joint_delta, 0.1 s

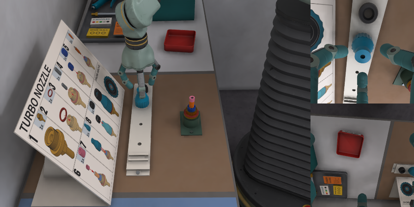R joints 109 1 -88 84 -110 116 136, 446 81 1057, 0 0 -100, 0 100 0, 142, tips 0 -82 147, 71 41 147, -71 41 147. L joints 99 -10 112 88 56 83 146, 502 432 859, 0 0 -100, -41 -91 0, 53, tips 0 38 146, 28 -16 147, -29 -16 146. Torso joints 320. Base. Camera 79 1107 1526, 36 -64 -68, -89 -46 -4

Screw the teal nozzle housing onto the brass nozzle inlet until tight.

R501500500500500500499500 L480501493491519504498501t500497500i502498500m498498500 B500500500
